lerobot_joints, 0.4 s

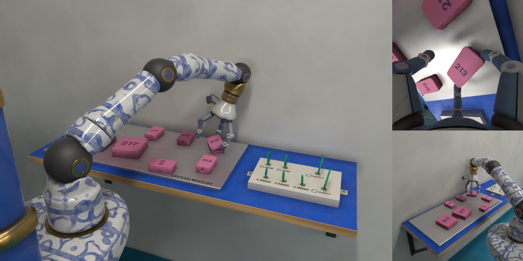R joints 18 57 -16 49 23 94 27, 578 -186 43, -19 30 -94, 49 -80 -35, 96, tips 0 -57 147, 49 28 146, -48 27 146. Torso joints 424. Base. Camera -530 -577 584, 85 35 -40, 38 -92 0
{"j1.pos": 18.0, "j2.pos": 57.2, "j3.pos": -16.4, "j4.pos": 48.7, "j5.pos": 23.3, "j6.pos": 94.1, "j7.pos": 26.7, "grip.pos": 68, "thumb_x.pos": 0.0, "thumb_y.pos": -56.7, "thumb_z.pos": 146.5, "index_x.pos": 49.5, "index_y.pos": 27.6, "index_z.pos": 146.4, "middle_x.pos": -47.7, "middle_y.pos": 26.9, "middle_z.pos": 146.4, "t1.pos": 423.5, "forward.pos": 0.0, "left.pos": 0.0, "turn_left.pos": 0.0}

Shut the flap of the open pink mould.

{"j1.pos": 18.2, "j2.pos": 58.2, "j3.pos": -16.3, "j4.pos": 48.9, "j5.pos": 23.4, "j6.pos": 92.7, "j7.pos": 26.3, "grip.pos": 65, "thumb_x.pos": 0.0, "thumb_y.pos": -56.1, "thumb_z.pos": 146.4, "index_x.pos": 46.7, "index_y.pos": 26.6, "index_z.pos": 146.6, "middle_x.pos": -44.5, "middle_y.pos": 25.6, "middle_z.pos": 146.4, "t1.pos": 423.5, "forward.pos": -0.1, "left.pos": -0.1, "turn_left.pos": 0.0}
